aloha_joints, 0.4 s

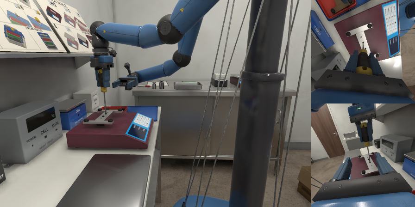R joints 39 8 67 83 -103 74, 472 -252 211, 41 91 -6, 91 -41 1, 70. L joints -37 41 59 0 -99 83, 548 -134 238, 1 0 -100, -72 70 -1, 32. Torso joints 831. Base. Camera 463 740 363, -16 -96 -25, -99 17 -1
[-0.640, 0.710, 1.029, 0.000, -1.733, 1.442, 0.34, 0.672, 0.142, 1.168, 1.449, -1.800, 1.284, 0.74, 0.831, 0.000, 0.000, 0.000]

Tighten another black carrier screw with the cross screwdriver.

[-0.638, 0.716, 1.007, 0.005, -1.722, 0.467, 0.00, 0.671, 0.144, 1.166, 1.449, -1.799, 1.285, 0.74, 0.831, 0.000, 0.000, 0.000]
